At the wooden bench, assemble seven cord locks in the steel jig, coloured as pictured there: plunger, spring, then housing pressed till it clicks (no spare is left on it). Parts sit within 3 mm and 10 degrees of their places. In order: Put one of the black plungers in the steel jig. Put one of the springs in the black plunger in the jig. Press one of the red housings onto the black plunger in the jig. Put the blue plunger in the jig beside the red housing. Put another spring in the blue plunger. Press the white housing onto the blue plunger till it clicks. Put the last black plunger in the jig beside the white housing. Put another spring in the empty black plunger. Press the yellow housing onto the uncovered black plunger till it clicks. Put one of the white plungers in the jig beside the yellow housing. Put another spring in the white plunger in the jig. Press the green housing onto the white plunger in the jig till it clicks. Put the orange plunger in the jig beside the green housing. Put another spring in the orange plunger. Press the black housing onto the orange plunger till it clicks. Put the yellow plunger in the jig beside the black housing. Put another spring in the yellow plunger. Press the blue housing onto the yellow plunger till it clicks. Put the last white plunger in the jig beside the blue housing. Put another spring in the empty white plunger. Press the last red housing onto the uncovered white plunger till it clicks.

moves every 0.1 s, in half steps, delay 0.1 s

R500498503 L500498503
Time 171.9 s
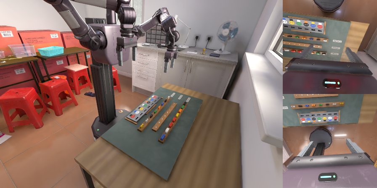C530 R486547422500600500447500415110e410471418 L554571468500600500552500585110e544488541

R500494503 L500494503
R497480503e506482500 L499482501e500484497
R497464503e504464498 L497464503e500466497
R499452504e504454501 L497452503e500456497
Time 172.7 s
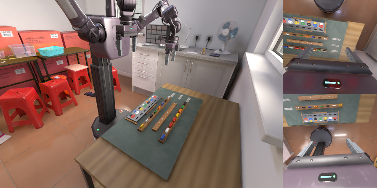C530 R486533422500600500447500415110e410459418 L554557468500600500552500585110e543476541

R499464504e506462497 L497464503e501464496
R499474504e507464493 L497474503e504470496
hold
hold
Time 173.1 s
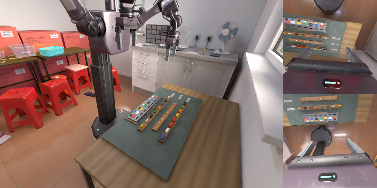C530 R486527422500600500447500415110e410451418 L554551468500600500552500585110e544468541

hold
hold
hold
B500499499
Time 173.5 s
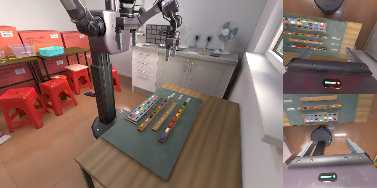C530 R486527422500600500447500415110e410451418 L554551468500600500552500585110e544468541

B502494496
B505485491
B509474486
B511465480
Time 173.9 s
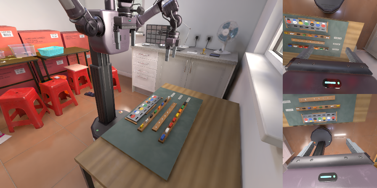C530 R484527419500600499446499416110e408451415 L552551463500600500554500584110e543468536

B513458476
B515452472
B516447469
B517443467
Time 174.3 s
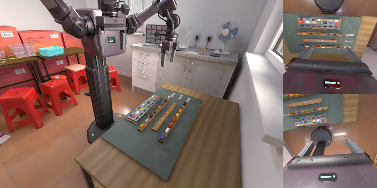C530 R470527394500600500440500420110e395451399 L542551433500600500560500580110e539468511

B517442467
B518442467
B517444467
B516447469
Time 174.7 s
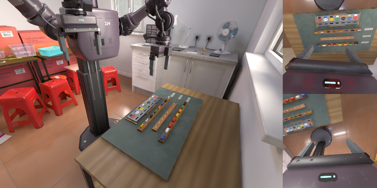C530 R449527366500600500432500427110e376451379 L524551397500600500568500573110e530468476

B514453472
B513459476
B511467481
B508476486
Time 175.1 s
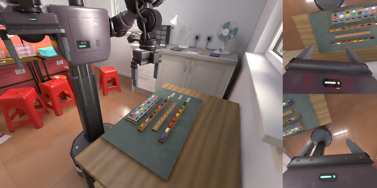C530 R430527345500600500426500433110e357451364 L508551370500600501574499567110e520468446

B505485491
hold
hold
hold
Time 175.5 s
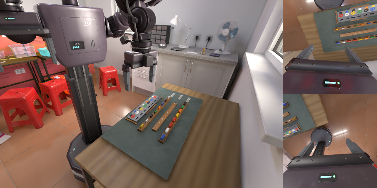C530 R425527340500600500425500434110e351450359 L503551363500600501575499566110e516468437

hold
hold
hold
hold
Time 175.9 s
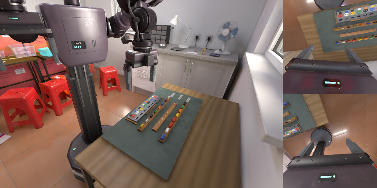C530 R426527341500600500425500434110e351451359 L504551364500600500575500566110e516468437

hold
hold
E502500
E518502
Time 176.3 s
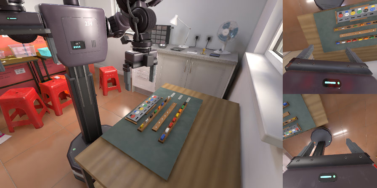C530 R426527340500600500425500434110e351451359 L504551364500600500575500566110e516468436

E547505
E581509
E607511
E618513
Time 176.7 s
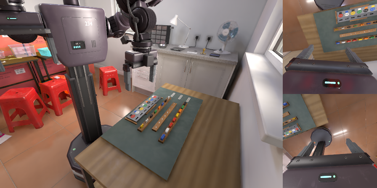C530 R425527340500600500425500434110e351451359 L504551363500600500575500566110e516468436

E611512
E588509
E553506
hold
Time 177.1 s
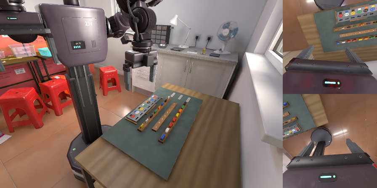C530 R426527340500600500425500434110e351451359 L504551364500600500575500566110e516468436

hold
hold
hold
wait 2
L502504510500504500460
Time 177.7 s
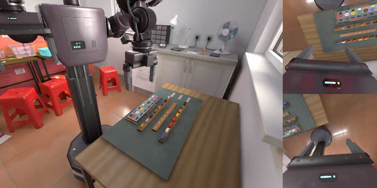C530 R426527340500600500425500434110e351451359 L504551364500600500575500566110e516468436

L505510517500508500460e504496509
L513518529500516500460e510496519
L519524540500524500500e521504528
L524536551500530500460e528510536
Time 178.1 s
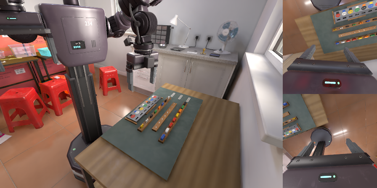C530 R425527340500600500425500434110e351451359 L506554368500600500581499558090e517467439

L527546558500534500460e530512539
L528550560500538500460e528514540
L524552557498538501463e525516537
L523554553500538500500
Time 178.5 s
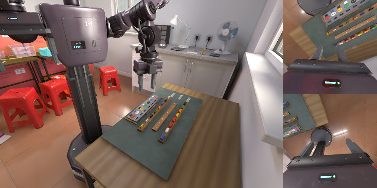C530 R426527341500600500425500434110e351451359 L512565379500600500594500535040e523469448

L524556551500538500500e525528528
L522560547500536500500e529540527
L521562543500536500500e531550526
L517566540500538500500e532560523
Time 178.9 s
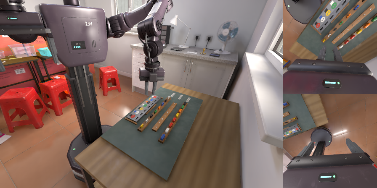C530 R426527341500600500425500434110e351451359 L517578390500600500600500507025e529475456

L516568537500538500500e526554519
L514570533500538500500e516542513
L512572528499538498500e515548509
L509574522499536498500e515556504
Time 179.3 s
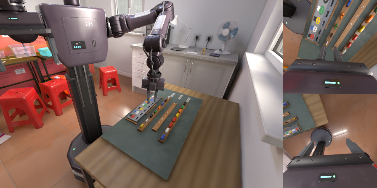C530 R426527341500600500425500434110e351451359 L520593397500600500598500478025e535486460

L508574518500536500500e512554502
L506576513500538500500e507554497
L502576510500536500500e505556491
L500566504499524498500e504556494
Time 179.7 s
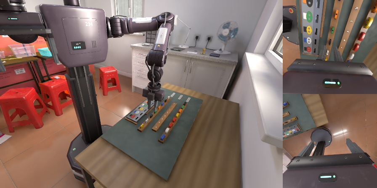C530 R426527341500600500425500434110e351451359 L522610401500600500587500452025e537499461

L499554503497512499500e499550494
L499536503e499530494
Re505500502 L500518500e499516494
L500508500500500500500
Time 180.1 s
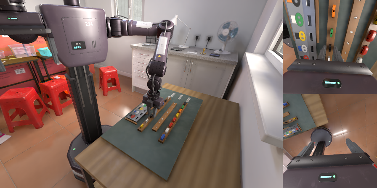C530 R426527341500600500425500434110e351451359 L522621401500600500583500444025e537508460

hold
L498498501
hold
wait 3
L497496503
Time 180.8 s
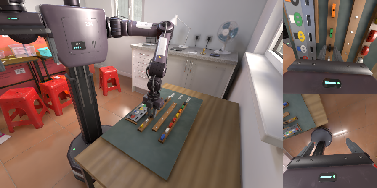C530 R426527341500600500425500434110e351451359 L522622401500600500583500444025e537509460

hold
L498498501
hold
hold
L498498501500500500496
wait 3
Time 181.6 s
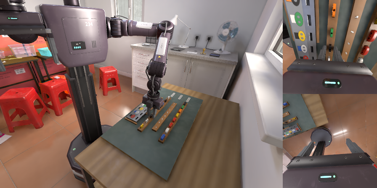C530 R426527341500600500425500434110e351451359 L522621401500600500583500444025e537509460

hold
L501500502500500500496
hold
L499498503500500500496
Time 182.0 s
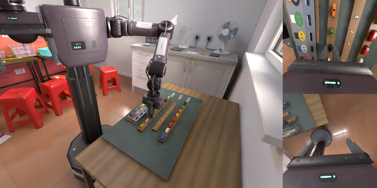C530 R426527341500600500425500434110e351451359 L522621401500600500583500444017e537509460

hold
L498498501500500500497
hold
L498500501500500500497
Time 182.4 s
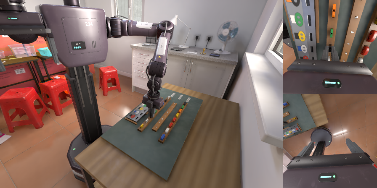C530 R426527341500600500425500434110e351451359 L522621401500600500583500444009e537509460

hold
hold
L499492503
L499478503
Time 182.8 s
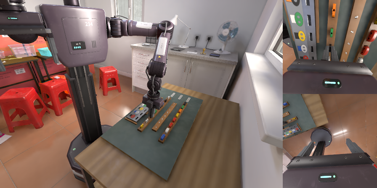C530 R426527341500600500425500434110e351451359 L522621401500600500583500444006e537509460

L496464500
L489460500
L476466499
L461478495
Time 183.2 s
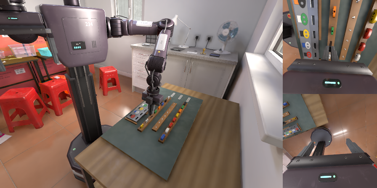C530 R426527341500600500425500434110e351451359 L520614401500600500583500444006e538506461

L447490492
L435496491
L435498491e492504462
L445500493e491504463
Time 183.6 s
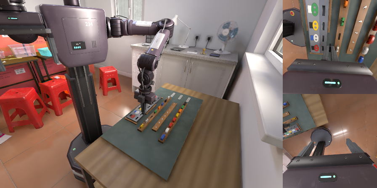C530 R426527341500600500425500434110e351451359 L508612399500600500583500444006e537506457

L458506494e492506471
L471518497
L485526500
L496530502
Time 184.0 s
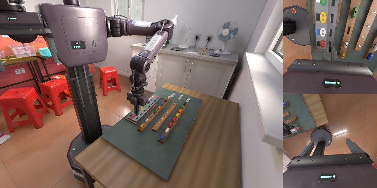C530 R426527340500600500425500434110e351450359 L500615397500600500583500444006e535508451

L498522501
L499508503
hold
hold
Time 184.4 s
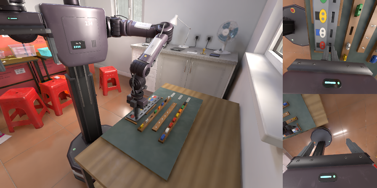C530 R426527340500600500425500434110e351450359 L500619397500600500583500444006e535510450

hold
L501500502
L501502502
L501506502
L499508503
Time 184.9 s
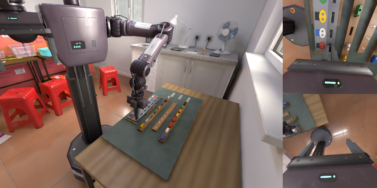C530 R426527341500600500425500434110e351450359 L500619397500600500583500444006e535511450

L499510503
L499510503
L499508503
hold
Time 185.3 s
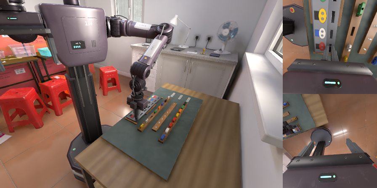C530 R426527340500600500425500434110e351450359 L500621397500600500583500444006e535512450

L501500502
hold
L501500502499500498508
hold
L499500503500500500500
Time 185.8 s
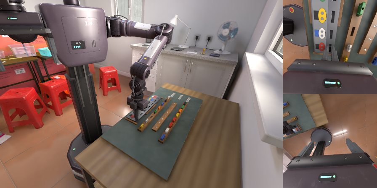C530 R426527341500600500425500434110e351450359 L500622397500600500583500444006e534512450

hold
hold
hold
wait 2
L501498502
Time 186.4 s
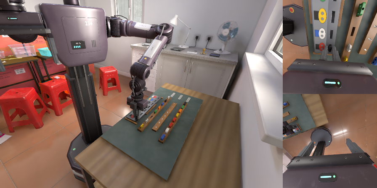C530 R426527340500600500425500434110e351450359 L500622398500600500583500444014e535512450

L501488502
L500474500
L503468497
L512474493
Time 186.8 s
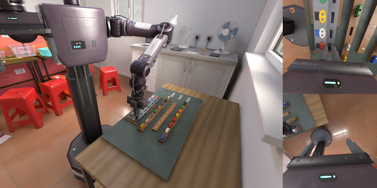C530 R426527341500600500425500434110e351450359 L500618397500600500583500444014e535511450

L530484483
L548492471e498486490
L565498459
L577500452
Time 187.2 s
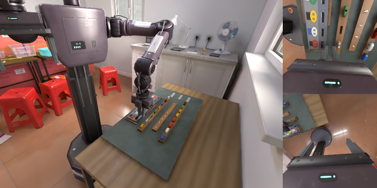C530 R426527341500600500425500434110e351451359 L508615392500600500583500444014e535508450

L577498452
L565498459
L548506471
L530520483
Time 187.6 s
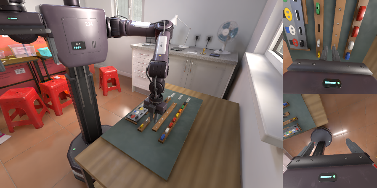C530 R426527340500600500425500434110e351451359 L524616382500600500583500444014e533508446

L515530494
L504532498e492518486
L500522500e493512490
L498510501e495502493
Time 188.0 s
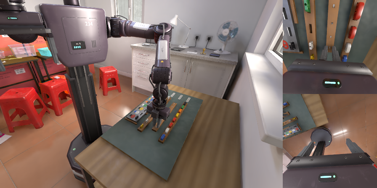C530 R426527341500600500425500434110e351451359 L527622380500600500583500444014e532511443

hold
hold
L499498503500500500496
hold
hold
